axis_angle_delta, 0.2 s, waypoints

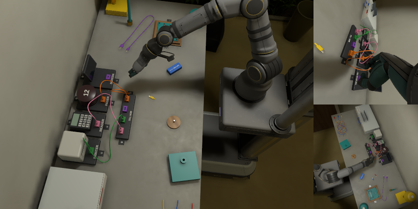R 563 21 118, 35 -21 -91, 53 85 1, 6, tips 15 26 91, 15 53 92, 5 36 62. Base. Camera 437 622 1047, 2 -44 -90, -99 -12 4

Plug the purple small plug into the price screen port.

position: 0.6 -4.9 0.4; rotation: 0.39 0.47 -0.79 19.6; gripper: 0.6; thumb: 0.0 0.0 0.0; index: 0.0 0.0 0.0; middle: 0.0 0.0 0.0
base: 0.0 0.0 0.0
